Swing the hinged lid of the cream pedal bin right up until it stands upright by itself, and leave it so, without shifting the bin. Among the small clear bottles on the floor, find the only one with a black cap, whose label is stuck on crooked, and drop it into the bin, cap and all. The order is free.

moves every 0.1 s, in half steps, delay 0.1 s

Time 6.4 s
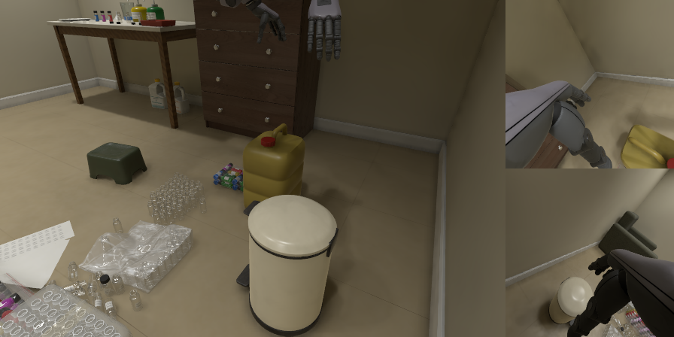C530 R552527450510599498484500401096t515488623i526605624m505606625r484606622l460602603e473447474 L520532573509599489412503453096t515512623i526395624m505394625r484394622l460398603e417476593

E396496
E373495
E365495
E372496
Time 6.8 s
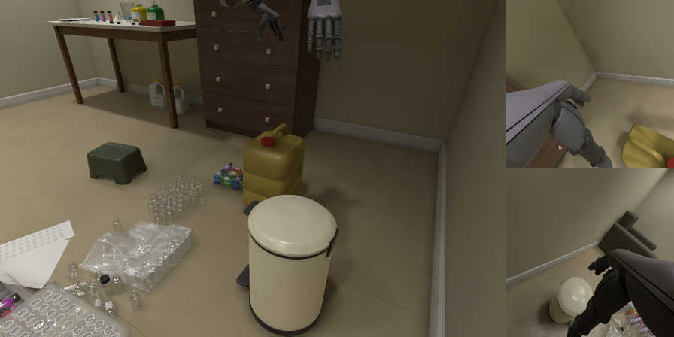C530 R552527450510599498484500401096t515488623i526605624m505606625r484606622l460602603e473447474 L520532573509599489412503453096t515512623i526395624m505394625r484394622l460398603e417476593

E396497
E433498
hold
hold
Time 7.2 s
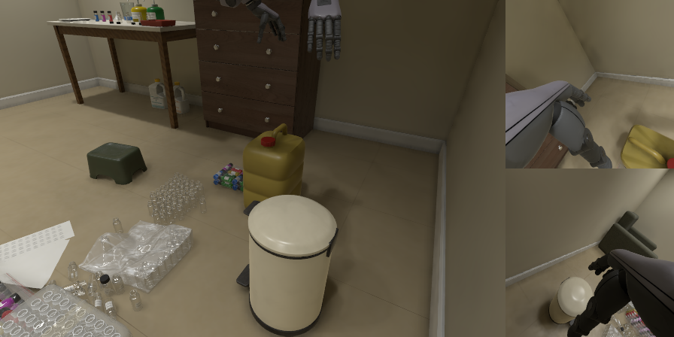C530 R552527450510599498484500401096t515488623i526605624m505606625r484606622l460602603e473447474 L520532573509599489412503453096t515512623i526395624m505394625r484394622l460398603e417476593

hold
hold
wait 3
Rm500496500
Rm500476497r501484501l501495502
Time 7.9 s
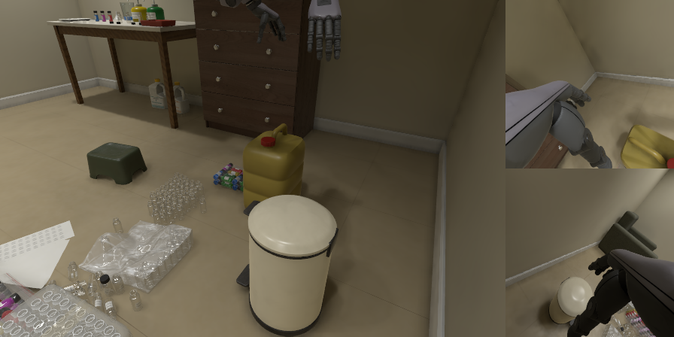C530 R552527450510599498484500401096t515488623i526605624m505606625r484606622l460602603e473447474 L520532573509599489412503453096t515512623i526395624m505394625r484394622l460398603e417476593

Rm500450480r504456492l506472506
Ri500499500m500445456r505439465l512443490
Rm500466457r503453448l511443461
Rm500488474r501479458l506468454
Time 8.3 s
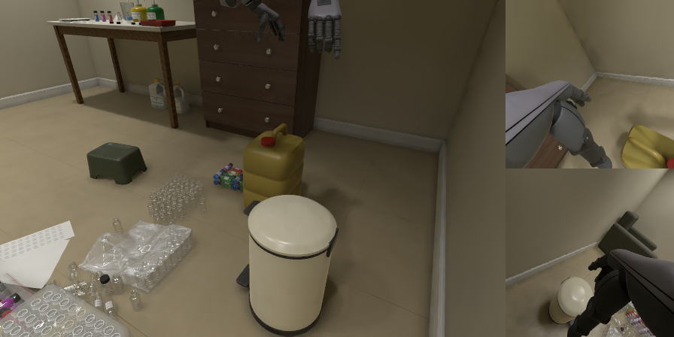C530 R552527450510599498484500401074t515488623i526604625m505548594r489549600l470556603e473447474 L520532573509599489412503453096t515512623i526395624m505394625r484394622l460398603e417476593

Rl501493470
Rm500499495r500499494l500501488
Rr500501496
R496504499504502499500
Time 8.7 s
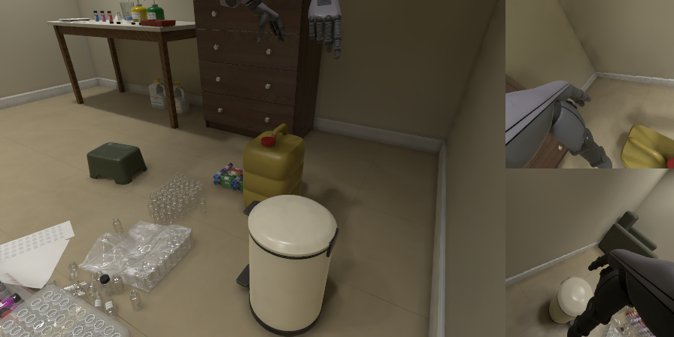C530 R552527450510599498484500401071t515488623i526604624m505544576r489539569l473537561e473447474 L520532573509599489412503453096t515512623i526395624m505394625r484394622l460398603e417476593

R493508495511504498500l500500499
R487514489520508497500
R484518484529510495500
R480522478532512492500
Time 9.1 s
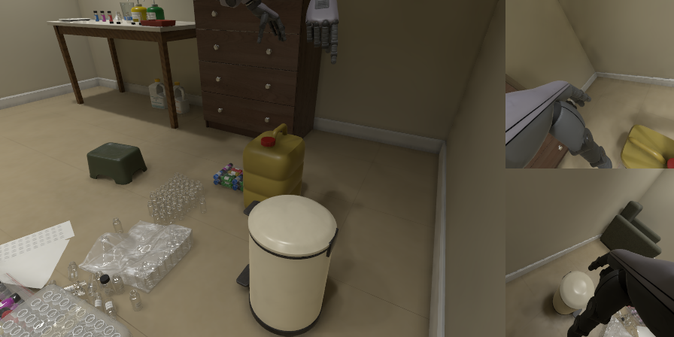C530 R550529449512599508480511403071t515488623i526604624m505544575r489540566l473537560e470451472 L520532573509599489412503453096t515512623i526395624m505394625r484394622l460398603e417476593

R473524474533512490500
R459530466530512487500
R445534457523516483500
R434540460511520481500
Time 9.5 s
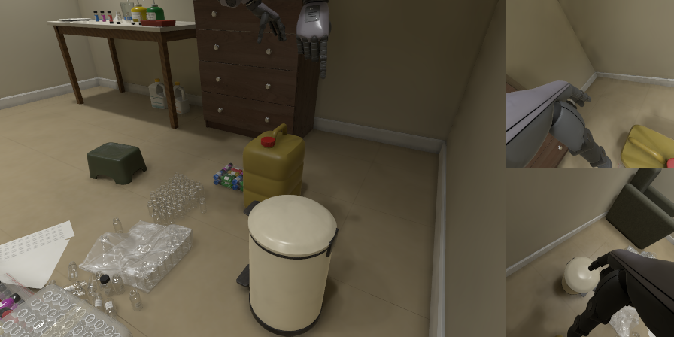C530 R543534444522593529473534410071t515488623i526604624m505544575r489540566l473537560e461461466 L520532573509599489412503453096t515512623i526395624m505394625r484394622l460398603e417476593

R433542472498524480500
R442540490495528479500
R453534502495530477500
R458530504497532478500
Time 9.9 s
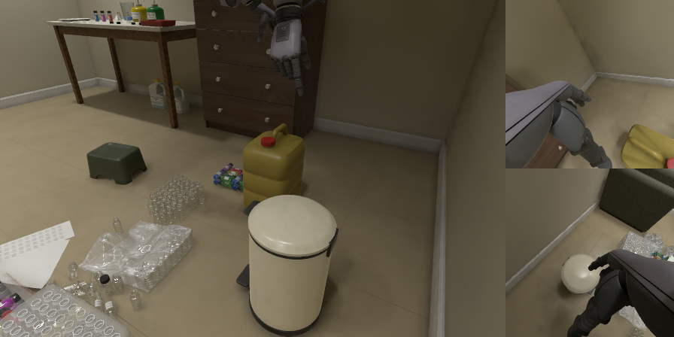C530 R531542439540588523463539416071t515488623i526604624m505544575r489540566l473537560e443475467 L520532573509599489412503453096t515512623i526395624m505394625r484394622l460398603e417476593

R459528502499532478500
R463526504500532481500
R463526504502532482500
R466526505502532482500
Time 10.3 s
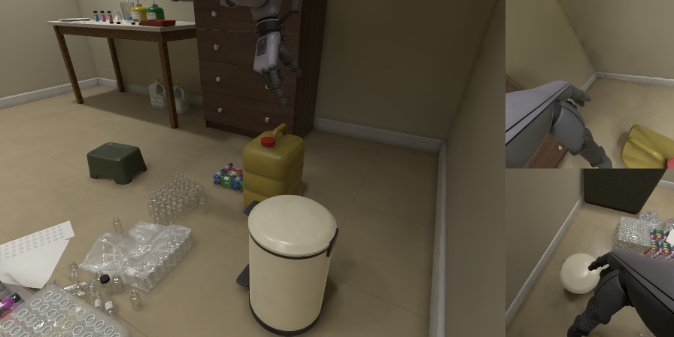C530 R523548439557581511450546426071t515488623i526604624m505544575r489540566l473537560e431481473 L520532573509599489412503453096t515512623i526395624m505394625r484394622l460398603e417476593

R465526503502532482500
R465526503504534482500
R463526502504534482500
R465526498502532484500
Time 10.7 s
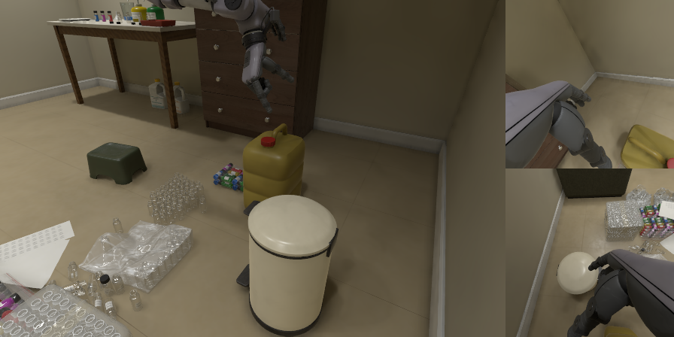C530 R516553439569573498441555441071t515488623i526604624m505544575r489540566l473537560e423483477 L520532573509599489412503453096t515512623i526395624m505394625r484394622l460398603e417476593

R465528498502532484500
R463530496502534484500
R462530495500534483500
R460530492500534483500
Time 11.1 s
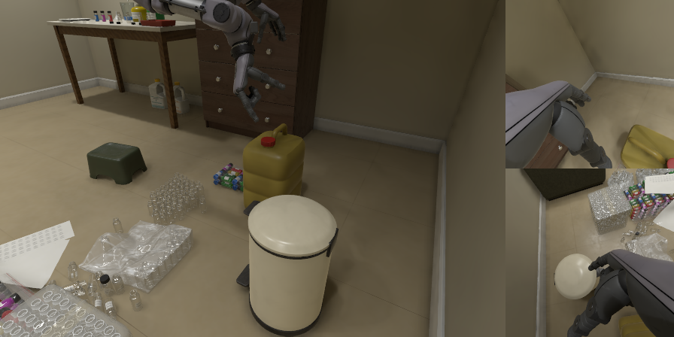C530 R509558438575564481435563457071t515488623i526604624m505544575r489540566l473537560e417484479 L520532573509599489412503453096t515512623i526395624m505394625r484394622l460398603e417476593

R462530493500534481500
R464530494500530481500
R464528494502528482500
R470522494503524486500
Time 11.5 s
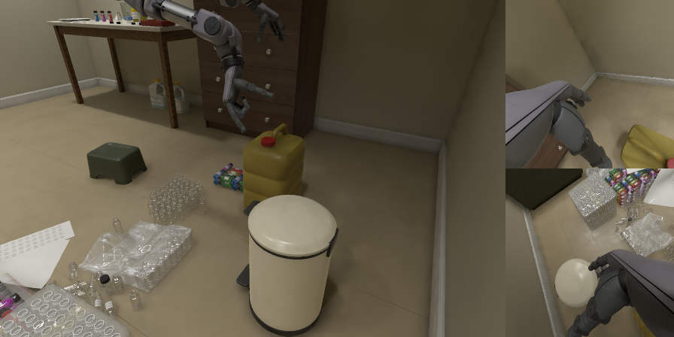C530 R501564436576553463436572472071t515488623i526604624m505544575r489540566l473537560e412485481 L520532573509599489412503453096t515512623i526395624m505394625r484394622l460398603e417476593

R479516495501516490500
R489510496500508494500
hold
hold
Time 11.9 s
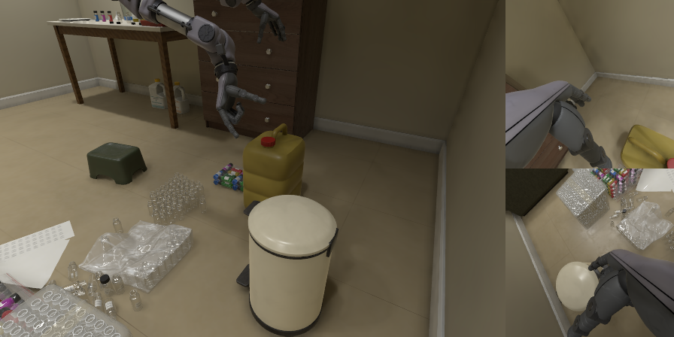C530 R497567435576548456439576479071t515488623i526604624m505544575r489540566l473537560e410485481 L520532573509599489412503453096t515512623i526395624m505394625r484394622l460398603e417476593

hold
R501500503 L500502500
R501506503e502506501 L500508500e500506500
R500516500e502516501 L500516500e500516500
R500526500e500528500 L500524500e500528500
R500534500e499538502 L500534500e500536500
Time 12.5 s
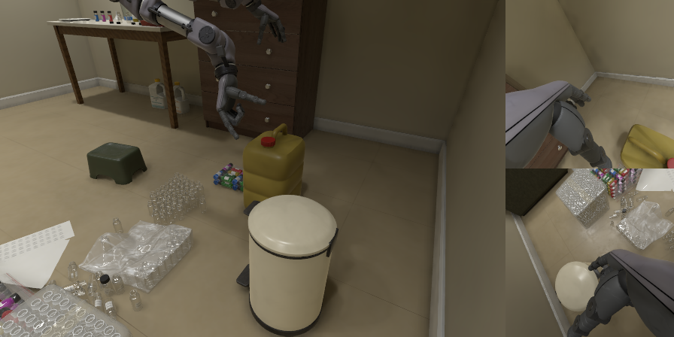C530 R497569435576549456439576479071t515488623i526604624m505544575r489540566l473537560e410487481 L520534573509599489412503453096t515512623i526395624m505394625r484394622l460398603e417477593

R500544500e502542501 L500544500e500542500
R500552500e505542498 L500552500e500544500
R500552500e506542496 L500552500e502542501
R500546500e503542499 L500546500e500542500
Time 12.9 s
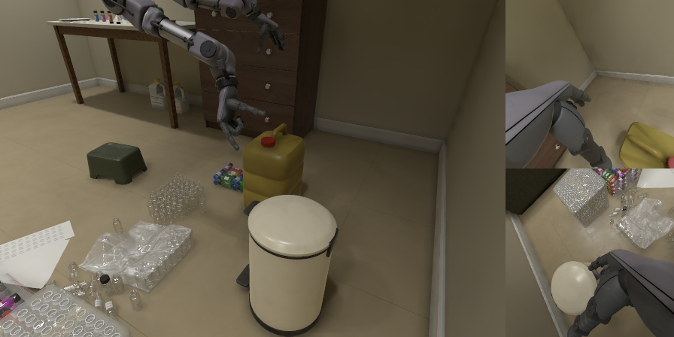C530 R497578435576549456439576479071t515488623i526604624m505544575r489540566l473537560e410495480 L520543573509599489412503453096t515512623i526395624m505394625r484394622l460398603e417486593

R500540500e500542500 L500540500e500542500
R500540500e500542500 L500540500e500542500
R500542500e500542500 L500542500e500542500
R500542500e500542500 L500540500e500542500
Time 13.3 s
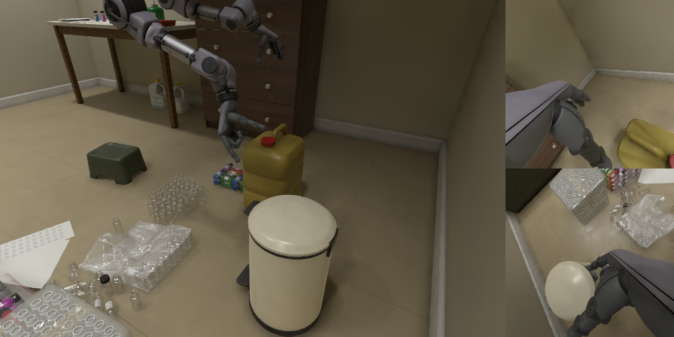C530 R497587435576549456439576479071t515488623i526604624m505544575r489540566l473537560e411504480 L520552573509599489412503453096t515512623i526395624m505394625r484394622l460398603e417494593

R500542500e500542500 L500542500e500542500
R500540500e500542500 L500542500e500542500
R500542500e500542500 L500542500e500542500
R500540500e500542500 L500540500e500542500
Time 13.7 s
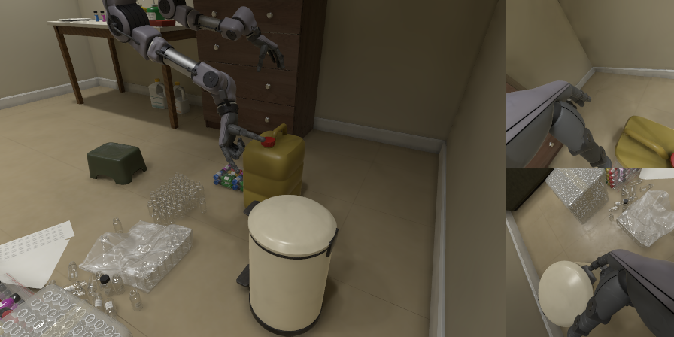C530 R497596435576549456439576479071t515488623i526604624m505544575r489540566l473537560e411513480 L520561573509599489412503453096t515512623i526395624m505394625r484394622l460398603e417503593

R500542500e500542500 L500542500e500542500
R500542500e500542500 L500542500e500542500
R500540500e500542500 L500540500e500542500
R500540500e500542500 L500540500e500542500
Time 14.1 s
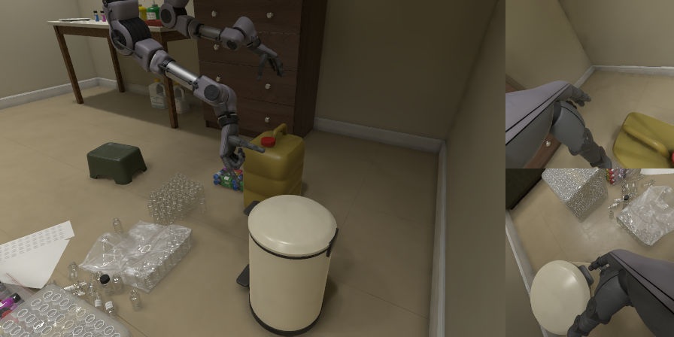C530 R497605435576549456439576479071t515488623i526604624m505544575r489540566l473537560e411522480 L520570573509599489412503453096t515512623i526395624m505394625r484394622l460398603e417512593

R500542500e500542500 L500542500e500542500
R500542500e500542500 L500540500e500542500
R500542500e500542500 L500540500e500542500
R500542500e500544500 L500544500e500544500
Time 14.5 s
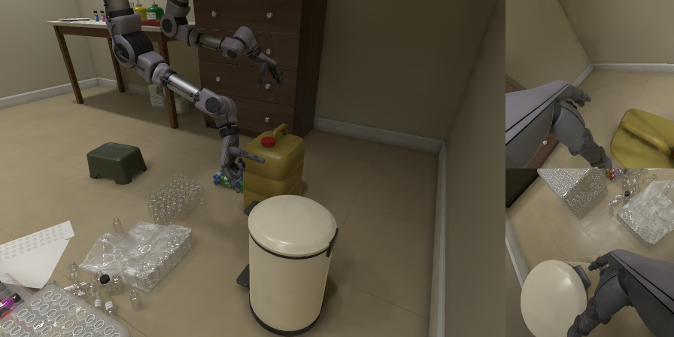C530 R497614435576549456439576479071t515488623i526604624m505544575r489540566l473537560e411530480 L520579573509599489412503453096t515512623i526395624m505394625r484394622l460398603e417521593

R500544500e500544500 L500546500e500544500
R500542500e500544500 L500542500e500544500
R500540500e499542502 L500540500e500542500
R500536500e497542503 L500536500e498540499
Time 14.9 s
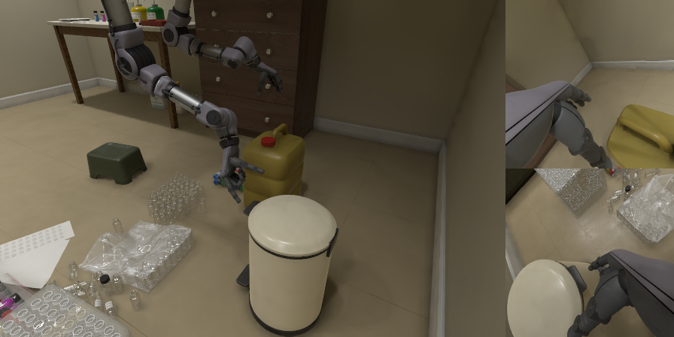C530 R497623435576549456439576479071t515488623i526604624m505544575r489540566l473537560e411540480 L520588573509599489412503453096t515512623i526395624m505394625r484394622l460398603e417530593

R500530500e494542504 L500530500e498542499
R500518500e494530504 L500518500e498528499
R498512499 L500512500
R500504500
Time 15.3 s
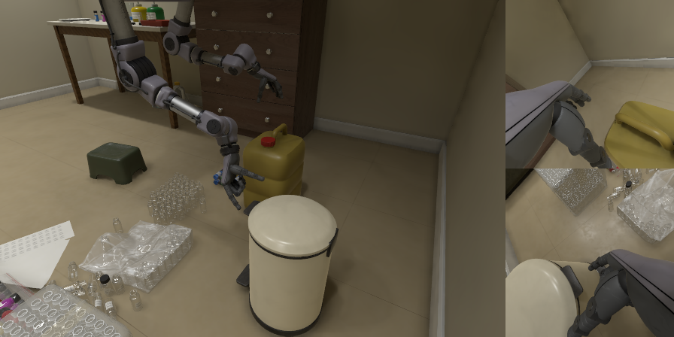C530 R497629435576549456439576479071t515488623i526604624m505544575r489540566l473537560e410548481 L520594573509599489412503453096t515512623i526395624m505394625r484394622l460398603e417538593

hold
hold
hold
R513502492501502503500
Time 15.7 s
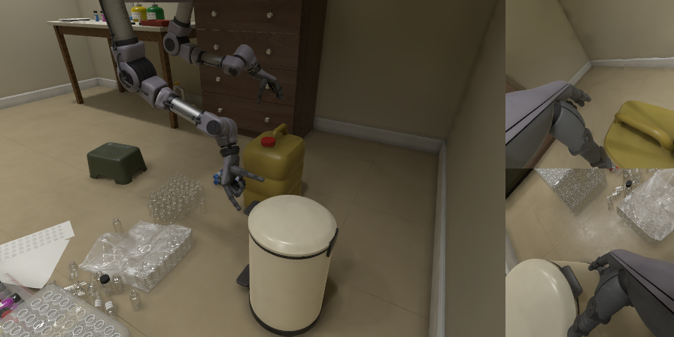C530 R497630435576549456439576479071t515488623i526604624m505544575r489540566l473537560e410548481 L520595573509599489412503453096t515512623i526395624m505394625r484394622l460398603e417538593

R527504484
R538502477501502503500
R538500477503500503500
R533492480502500505500
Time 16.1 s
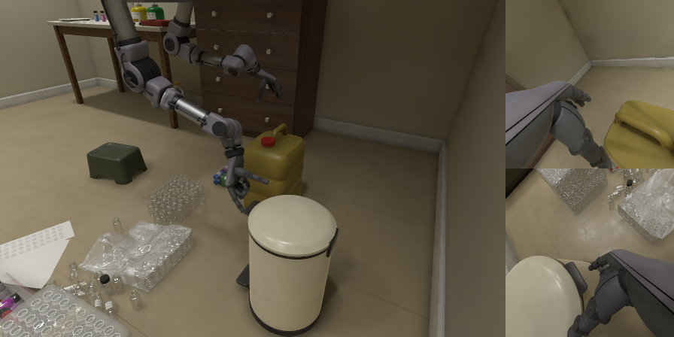C530 R502630432574550456438576480071t515488623i526604624m505544575r489540566l473537560e415547477 L520595573509599489412503453096t515512623i526395624m505394625r484394622l460398603e417538593

R524484485502502505500
R515474493
R508466496501500503500
R506460496501500504500
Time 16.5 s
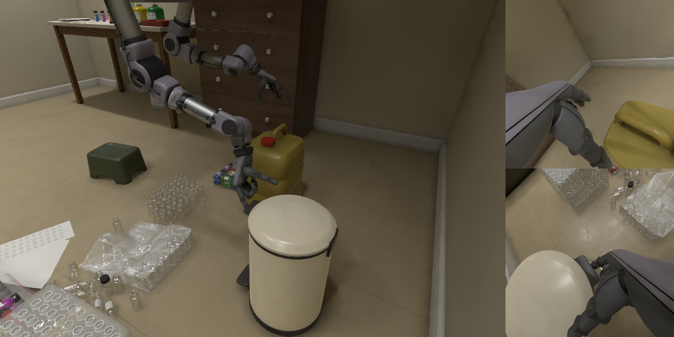C530 R507627429573553456435574482072t515488623i526606624m505544575r489540566l473537560e421546474 L520595573509599489412503453096t515512623i526395624m505394625r484394622l460398603e417538593

R508454494502502505500
R513446492502502505500
R519434490502500505500i500498501
R526418486502500507500i500497501
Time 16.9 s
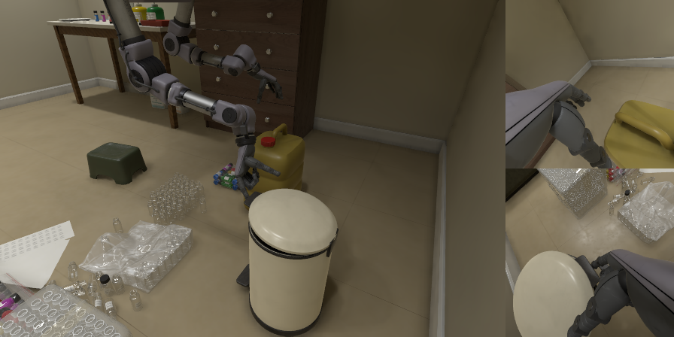C530 R508618428570556456433572484072t515488623i526606624m505544575r489540566l473537560e419546475 L520595573509599489412503453096t515512623i526395624m505394625r484394622l460398603e417538593

R532404482500500506500
R540400476500500506500i499495501
R545404474500500506500
R553408470500498506500i499496501
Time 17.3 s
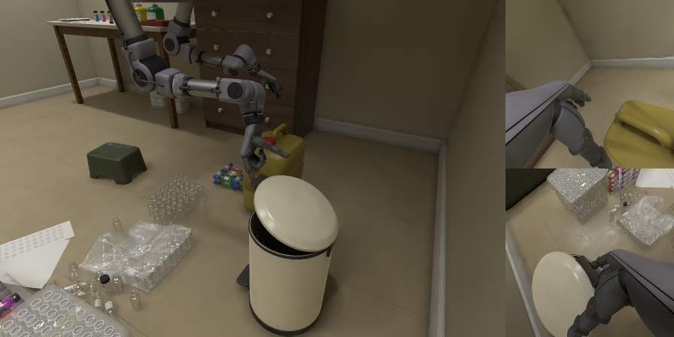C530 R513600425567560457429569485072t515488623i526605624m505544575r489540566l473537560e424545475 L520595573509599489412503453096t515512623i526395624m505394625r484394622l460398603e417538593

R556414469498496506500i499495502
R561418464497494503500i499494502
R566426462495494502500i499493502
R571436461495492502500i499493501
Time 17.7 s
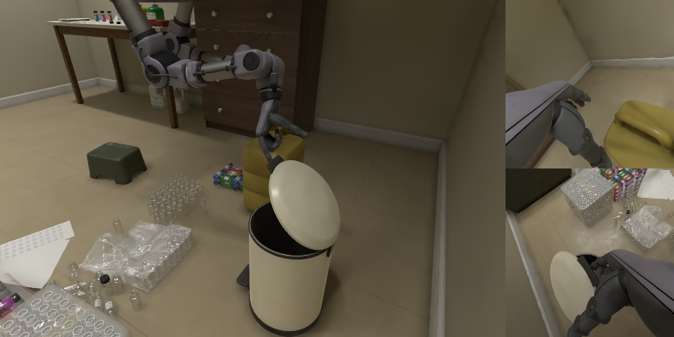C530 R525581419566562458427566482070t515488623i526601625m505544575r489540566l473537560e436541469 L520595573509599489412503453096t515512623i526395624m505394625r484394622l460398603e417538593

R576440459493490502500i499494501
R579448456491488501500
R582456455489488500500i500497501
R584466453490486499500i500497501
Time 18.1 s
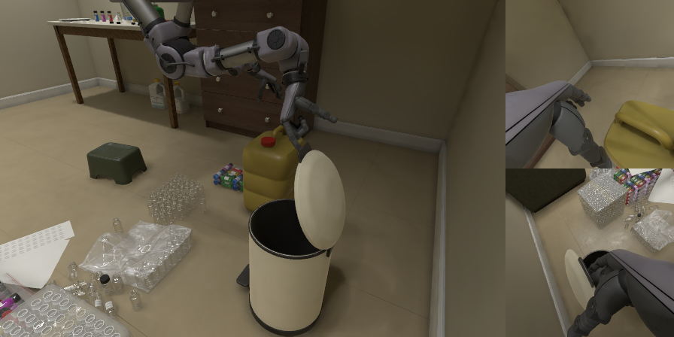C530 R540569410568561460427564475067t515488623i525596626m505544575r489540566l473537560e450532460 L520595573509599489412503453096t515512623i526395624m505394625r484394622l460398603e417538593

R582474455490486499500
R572484460492488499500
R561494466492490499500
R545500474494492498500i500501500
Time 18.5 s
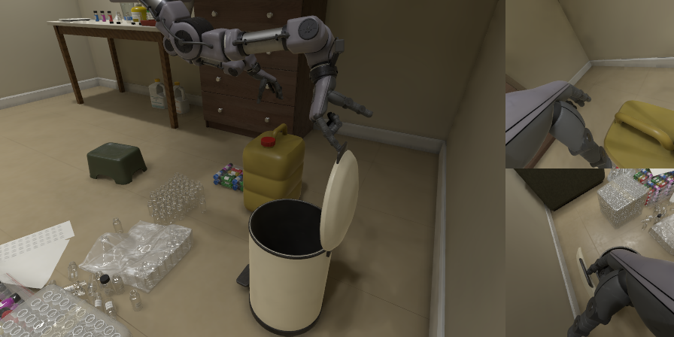C530 R557563401572558462430562463066t515488623i525594627m505544575r489540566l473537560e463517451 L520595573509599489412503453096t515512623i526395624m505394625r484394622l460398603e417538593

R533502480496494499500i501508498
R517502489498496499500i501510498
R505502498i501509498
hold
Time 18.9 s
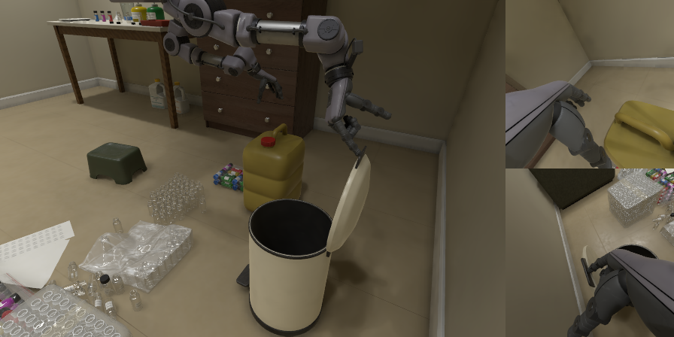C530 R565563396574556463433561458069t515488623i525601626m505544575r489540566l473537560e470505447 L520595572509599489412503453096t515512623i526395624m505394625r484394622l460398603e417538593

hold
R481502506499498502500 L497494514505498498500
R459504513498498506500 L493488532512496496500
R427516525497498508500 L486482552520494492500
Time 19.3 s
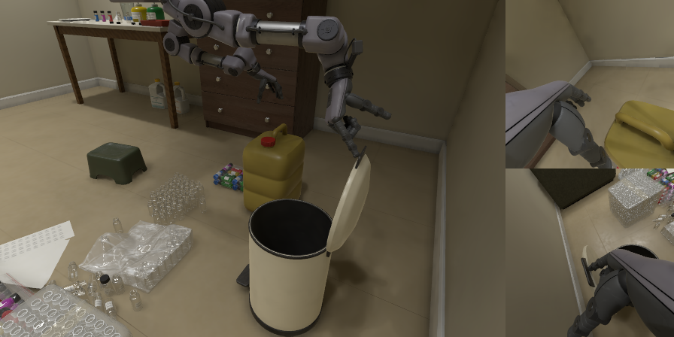C530 R564563397574556464433561458071t515488623i526604625m505544575r489540566l473537560e469508447 L520594573510599491412504453096t515512623i526395624m505394625r484394622l460398603e417538593

R410520532497496508500 L482474568526492488500
R396522531495494507500 L485464571529492485500
R395518527495492507500t500502501i500498501 L487458567528494482500
R394518524495492507500t500505502i499495501 L489454560528496480500
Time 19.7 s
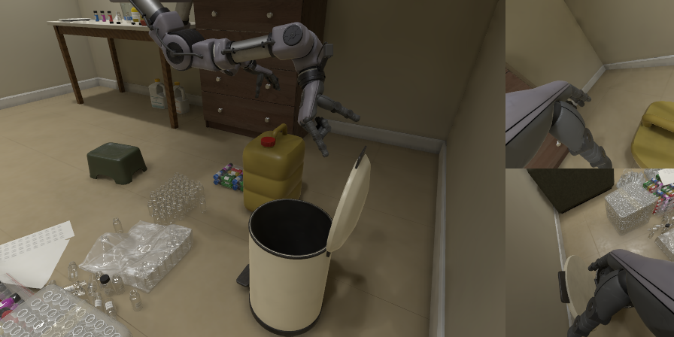C530 R547566402572560465431556454071t515488623i526604625m505544575r489540566l473537560e453529456 L518589587518598508415519450096t515512623i526395624m505394625r484394622l460398603e413534601

R396518525494492506500t500508501i499491500 L488452553529498478500
R392524523494490506500t500510501i499490500 L489450543527500478500
R395528522494490506500t500510500i499490500 L490454535522502480500
R394530518494490506500t500510500i499491500 L494462523517502483500
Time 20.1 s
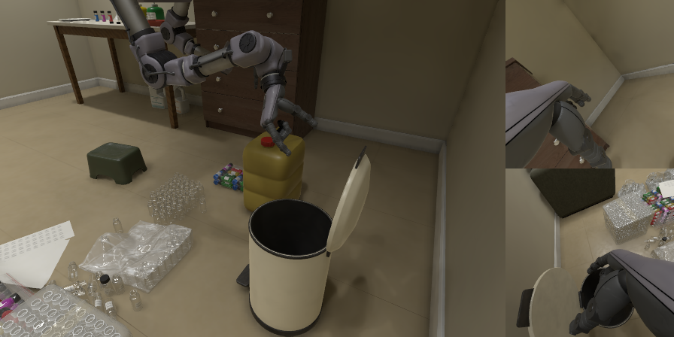C530 R525570408572562467432551448058t515496625i525594626m505544575r489540566l473537560e432542463 L516578599532591527421541455096t515512623i526395624m505394625r484394622l460398603e410527611

R397532517494490506500t500511500i499490500 L495474513511502487500
R397534515493488508500t500511500i499490500 L498488506
R400534513491490507500t500511500i499490500
R397536515491490507500t500508500i500495500
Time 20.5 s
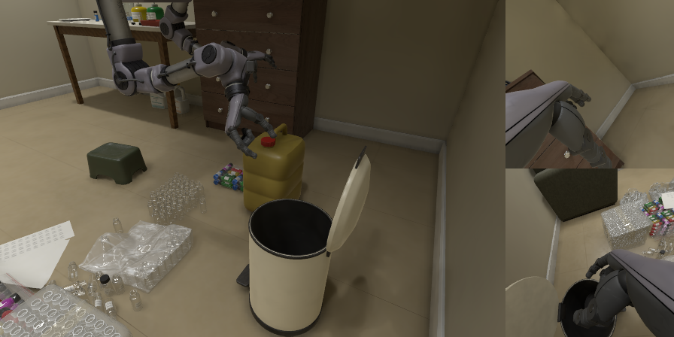C530 R502577412571564470434545440038t515509625i524582626m505544575r489540566l473537560e409548467 L515572603540585534425552460096t515512623i526395624m505394625r484394622l460398603e409523616

R397538515493490508500t500502500i500496500
R395538514493490508500t500501500
R396538512491490507500t500502500
R398538513491490507500t500507499i499492499m500500499r500500499l500500499
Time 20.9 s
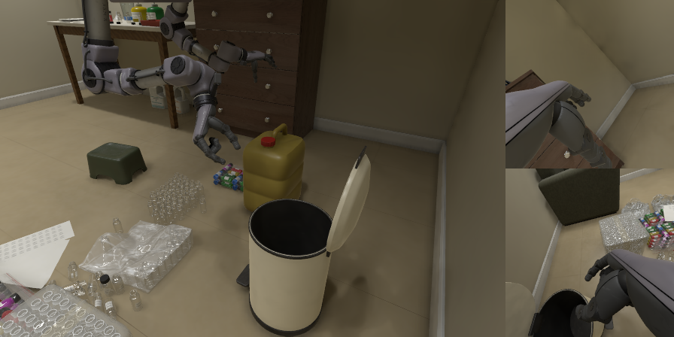C530 R481585415569566472436538433029t515516625i523575626m505544575r489540566l473537560e385547469 L515572603540585534425552460096t515512623i526395624m505394625r484394622l460398603e409523616

R398540513493490508500t500502500i500500499l500501500
R399540511493492508500i500502500
R397540510493490508500
R399540511493490508500m500500501
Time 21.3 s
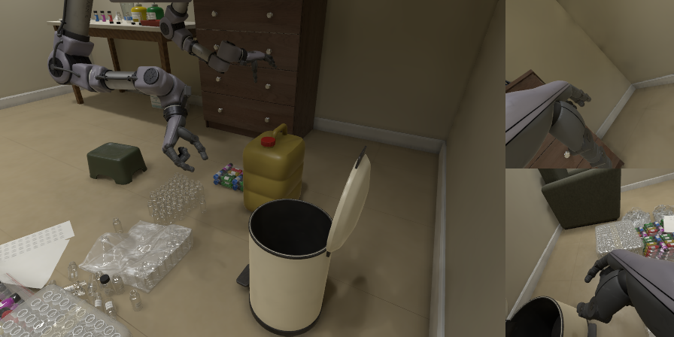C530 R459593417568568472439530426024t515519624i523573625m505544574r489540566l473538560e364540469 L515572603540585534425552460096t515512623i526395624m505394625r484394622l460398603e409523616

R397542510495490509500t500499500l500499500
R397542508495490509500r500500501
R397542508495490509500
R399542509495490509500
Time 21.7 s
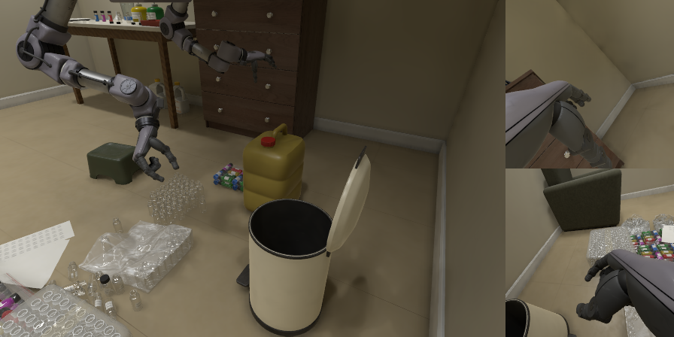C530 R438601419566571474444523421026t515518625i523575626m505544575r489540566l473537560e347529467 L515572603540585534425552460096t515512623i526395624m505394625r484394622l460398603e409523616

R399542509495490507500
R399542509495490507500
R398544506495490507500
R402542508495490507500
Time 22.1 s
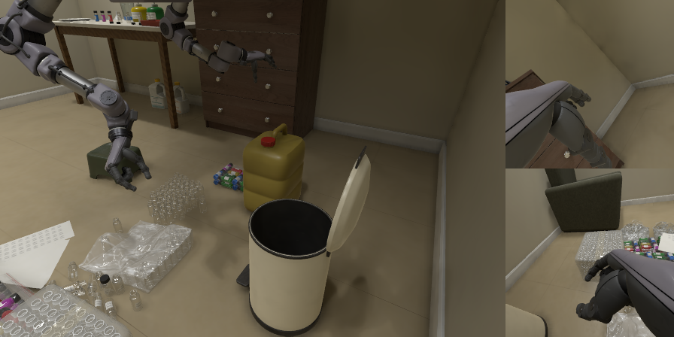C530 R416611421564574477449517416026t515518625i523575626m505544575r489540566l473537560e337519467 L515572603540585534425552460096t515512623i526395624m505394625r484394622l460398603e409523616

R402544508497490509500
R402544508497490509500
R398544506499490510500
R400544507499490510500
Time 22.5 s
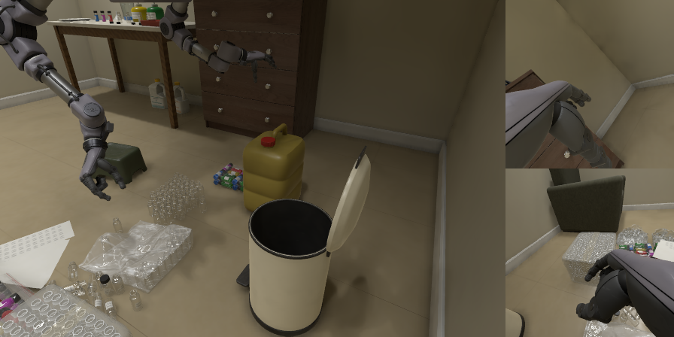C530 R395620423561577480455512412026t515518625i523575626m505544575r489540566l473537560e333514470 L515572603540585534425552460096t515512623i526395624m505394625r484394622l460398603e409523616

R401542505500492511500
R405542505502492511500
R412538503502492511500
R434530502501492509500
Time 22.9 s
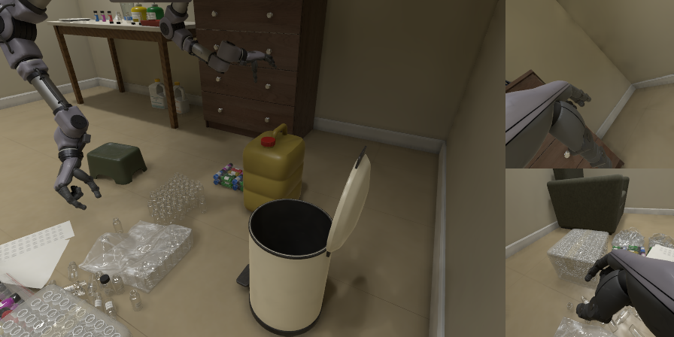C530 R374629424557581484461510409026t515518625i523575626m505544575r489540566l473537560e332513472 L515572603540585534425552460096t515512623i526395624m505394625r484394622l460398603e409523616

R453520502502496507500
R478510503501498504500
hold
hold
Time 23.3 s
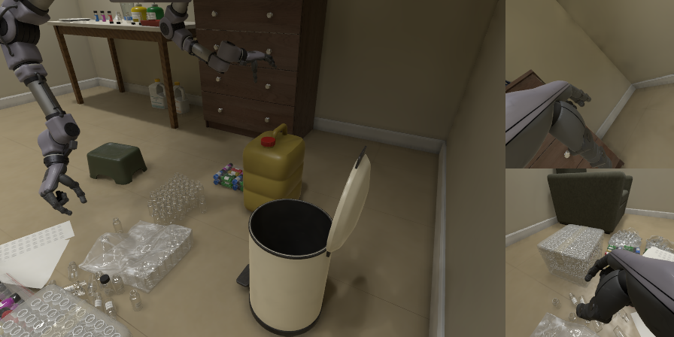C530 R363634425553584488464509407026t515518625i523575626m505544575r489540566l473537560e333515473 L515572603540585534425552460096t515512623i526395624m505394625r484394622l460398603e409523616

hold
R500502500 L500502500
R500510500e499510497 L500510500e499510502
R500522500e499522497 L500520500e499522502
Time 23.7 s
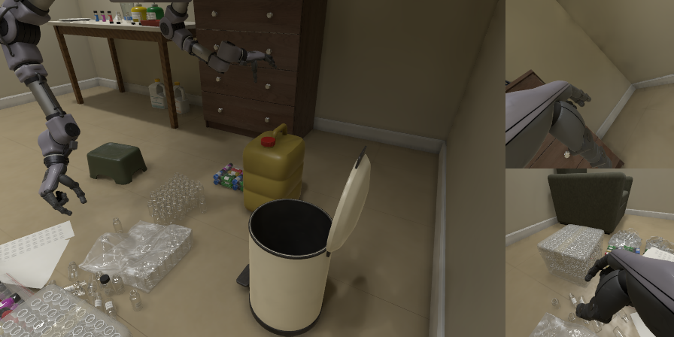C530 R363634425553584487464509407026t515518625i523575626m505544575r489540566l473537560e333515473 L515572603540585534425552460096t515512623i526395624m505394625r484394622l460398603e409523616

R500532500e497532497 L500532500e499534502
R498542499e500542500 L500542500e500540500
R500552500e506550502 L500552500e501546498
R500554500e508554503 L500554500e501546498
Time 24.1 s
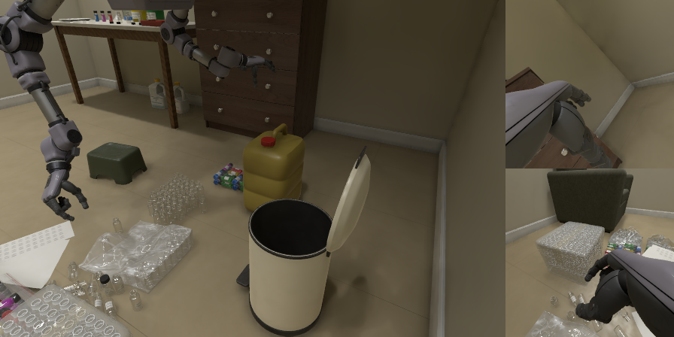C530 R363641425553584487464509407026t515518625i523575626m505544575r489540566l473537560e333521473 L515579603540585534425552460096t515512623i526395624m505394625r484394622l460398603e409530616

R502548501e502546501 L500548500e500544500
R500546500e502546501 L500546500e500544500
R498542499e499540497 L500540500e500542500
R500542500e499540497 L500542500e500542500
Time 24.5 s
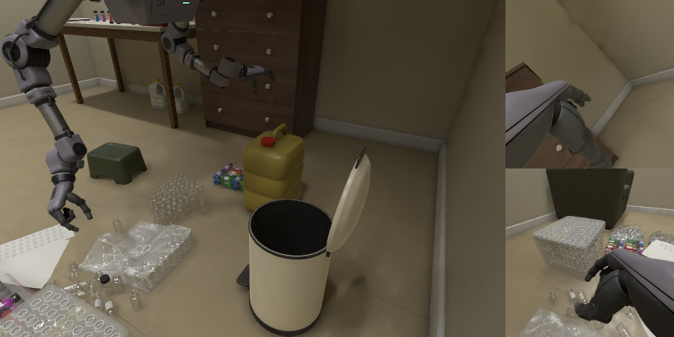C530 R363651425553584487464509407026t515518625i523575626m505544575r489540566l473537560e334532474 L515590603540585534425552460096t515512623i526395624m505394625r484394622l460398603e409540616

R500542500e498542499 L500542500e500542500
R500544500e500544500 L500544500e500544500
R500544500e500544500 L500544500e500544500
R500544500e500542500 L500544500e500542500
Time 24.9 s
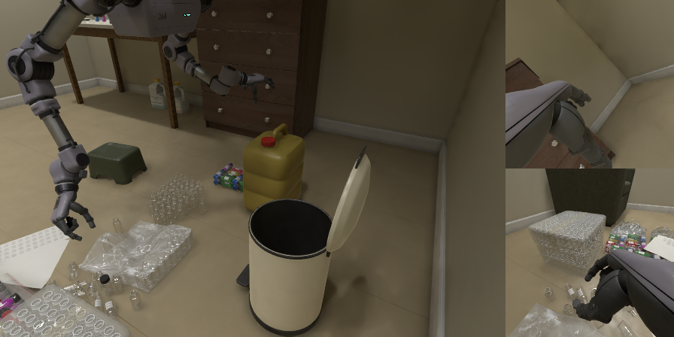C530 R363661425553584487464509407026t515518625i523575626m505544575r489540566l473537560e334541474 L515599603540585534425552460096t515512623i526395624m505394625r484394622l460398603e409549616

R500542500e500542500 L500542500e500542500
R500542500e498542499 L500542500e500542500
R500542500e498542499 L500542500e500542500
R500542500e499540497 L500542500e500542500
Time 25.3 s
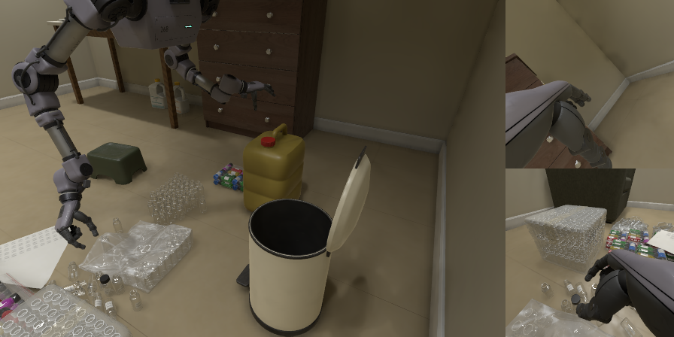C530 R363670425553584487464509407026t515518625i523575626m505544575r489540566l473537560e334551474 L515608603540585534425552460096t515512623i526395624m505394625r484394622l460398603e409558616

R500544500e500544500 L500544500e500544500
R500542500e498542499 L500542500e500542500
R500538500e497538497 L500538500e499540502
R500530500e491528495 L500528500e499538504
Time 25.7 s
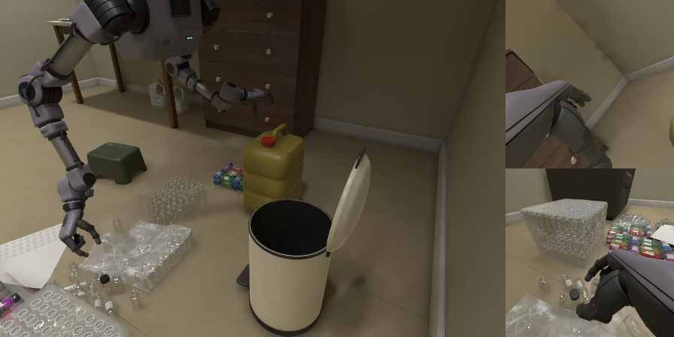C530 R363679425553584487464509407026t515518625i523575626m505544575r489540566l473537560e334560474 L515617603540585534425552460096t515512623i526395624m505394625r484394622l460398603e409567616

R500520500e491520495 L500520500e499526504
hold
hold
hold
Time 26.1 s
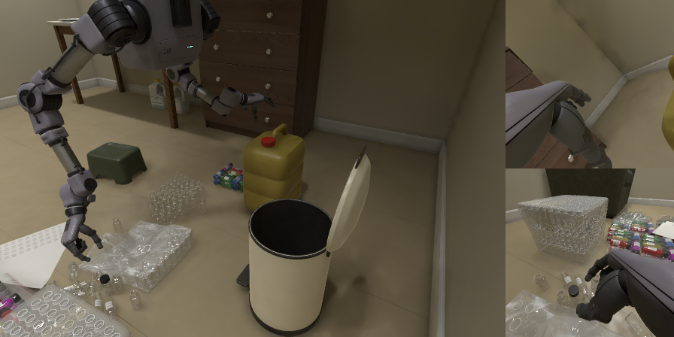C530 R363683425553584487464509407026t515518625i523575626m505544575r489540566l473537560e332564473 L515621603540585534425552460096t515512623i526395624m505394625r484394622l460398603e409573616

hold
hold
R511510487
R523520470
